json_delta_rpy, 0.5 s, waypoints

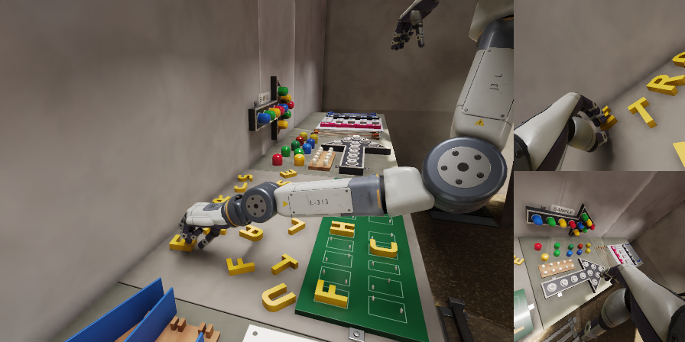R 517 59 461, 0 0 -100, 100 0 0, 96, tips 15 -12 123, 21 106 124, 4 106 125, -13 107 122, -28 104 102. L 260 787 29, 24 35 -91, -52 -75 -42, 13, tips 15 -32 125, 24 -60 125, 6 -60 125, -10 -40 66, -21 -39 60. Base. Camera -345 784 413, 91 -22 -34, -25 -97 -3

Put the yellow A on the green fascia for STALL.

{"right": {"position": {"x": 0.0, "y": 0.5, "z": 0.1}}, "left": {"position": {"x": -17.8, "y": -26.4, "z": 3.4}, "grip": 0.13, "thumb": {"thumb_x": 0.0, "thumb_y": -1.2, "thumb_z": 0.3}, "index": {"index_x": 0.0, "index_y": -0.2, "index_z": 0.1}, "middle": {"middle_x": 0.0, "middle_y": -0.2, "middle_z": 0.1}, "ring": {"ring_x": -0.1, "ring_y": 0.0, "ring_z": -1.4}, "little": {"little_x": 0.2, "little_y": -0.2, "little_z": 0.0}}, "base": {"forward": 0.3, "left": -0.1, "turn_left": 0.0}}
